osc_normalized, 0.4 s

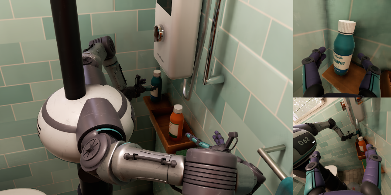R 295 -110 301, -15 99 -7, 94 12 -33, 83, tips 0 -50 96, 8 49 97, -8 49 97. L 327 459 108, 85 51 -14, 52 -85 1, 61, tips 0 36 97, 8 -36 97, -8 -36 97. Camera -36 -631 844, 25 78 -58, 96 -29 3

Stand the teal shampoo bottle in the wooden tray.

[0.000, 0.000, 0.000, 0.000, 0.000, 0.000, -1.00, 0.000, 0.000, 0.000, 0.000, 0.000, 0.000, 0.000, 0.000, 0.000, 0.190, 0.126, -0.064, 0.000, 0.000, 0.000, -0.36, 0.000, -0.012, -0.001, 0.000, 0.012, -0.005, 0.000, 0.012, -0.004]
